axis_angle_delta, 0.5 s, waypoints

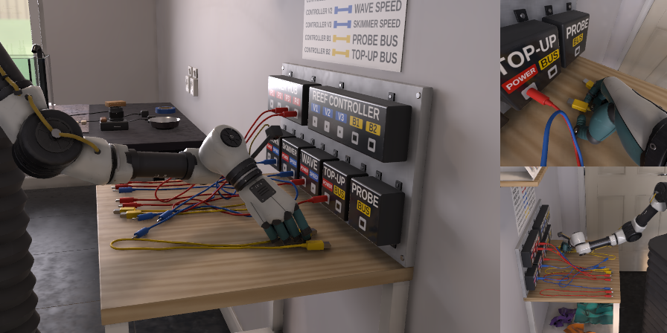R 448 -602 -3, 46 -18 -87, -33 -95 2, 13, tips 18 27 106, 18 67 108, 6 44 74, -10 40 66, -21 39 60. Base. Camera -252 -1156 373, 69 68 -26, 70 -71 1

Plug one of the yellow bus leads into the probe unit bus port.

position: -0.2 -0.4 -0.2; rotation: 0.70 0.02 -0.72 1.5; gripper: 0.8; thumb: 0.0 0.5 0.1; index: 0.0 -0.6 0.0; middle: 0.0 0.0 0.0; ring: 0.0 0.0 0.0; little: 0.0 0.0 0.0
base: 0.0 0.0 0.0
